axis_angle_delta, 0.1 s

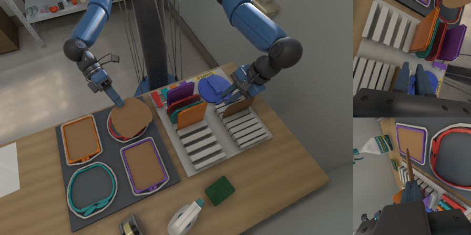R 476 -234 169, 70 40 -60, -56 -22 -80, 1. L 589 130 206, -15 -42 -90, -93 -26 27, 16. Base. Camera 901 -142 741, -47 14 -87, 29 96 0

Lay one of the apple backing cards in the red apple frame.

right position: -2.6 -0.7 -2.7; rotation: -0.32 0.41 -0.85 14.6; gripper: 0.0
left position: -0.4 4.9 -2.2; rotation: 0.84 -0.41 -0.36 16.7
base: 0.0 0.0 0.0
